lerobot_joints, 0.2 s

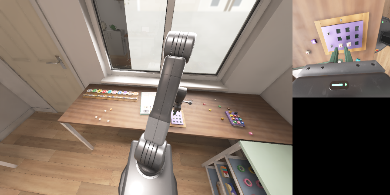R joints 17 44 103 0 33 77, 442 -184 65, 0 0 -100, -100 6 0, 19. Torso joints 434. Base. Camera -88 7 739, 71 7 -70, 10 -100 0
{"j1.pos": 16.9, "j2.pos": 44.3, "j3.pos": 102.6, "j4.pos": 0.0, "j5.pos": 33.4, "j6.pos": 76.7, "grip.pos": 17, "t1.pos": 433.8, "forward.pos": 0.0, "left.pos": 0.0, "turn_left.pos": 0.0}

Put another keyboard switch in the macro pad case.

{"j1.pos": 14.8, "j2.pos": 46.7, "j3.pos": 95.7, "j4.pos": 0.1, "j5.pos": 37.9, "j6.pos": 83.1, "grip.pos": 17, "t1.pos": 433.8, "forward.pos": 0.1, "left.pos": -0.1, "turn_left.pos": 0.0}
